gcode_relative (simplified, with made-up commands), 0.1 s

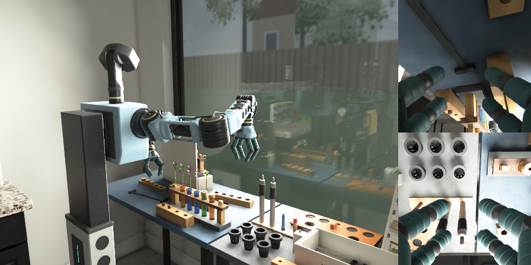R 383 -418 340, 0 1 -100, 0 100 1, 28, tips 18 -23 131, 19 22 131, -19 22 131, -19 -22 131. L 404 229 127, -14 -48 -86, 96 -29 0, 39, tips 18 27 131, 19 -27 131, -19 -27 131, -19 27 131. Base. Camera -636 -1184 673, 69 70 -18, 71 -71 -2

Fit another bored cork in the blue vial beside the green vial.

T1 G91 G1 X0.0 Y0.0 Z0.0 A0.0 B0.0 C0.0 S28.6
T2 G91 G1 X11.7 Y20.2 Z-4.7 A0.0 B0.0 C0.0 S38.7
